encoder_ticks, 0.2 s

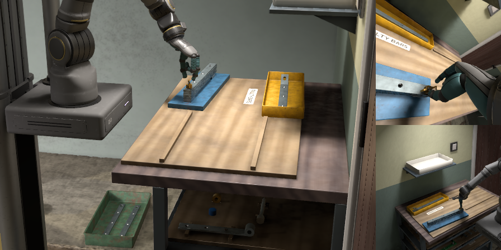R joints 26 12 76 130 121 -61 -59, 357 169 106, 0 0 -100, 82 -57 0, 13, tips 12 22 105, 13 57 105, 6 36 63. Torso joints 542. Base. Camera 714 -1591 622, -19 92 -35, 98 20 0
2338,2184,2909,3527,3423,1359,1382,13,12,22,105,13,57,105,6,36,63,542,0,0,2048

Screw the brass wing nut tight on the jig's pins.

2296,2220,2876,3521,3397,1333,1421,12,13,22,105,12,57,105,6,36,63,541,0,0,2048
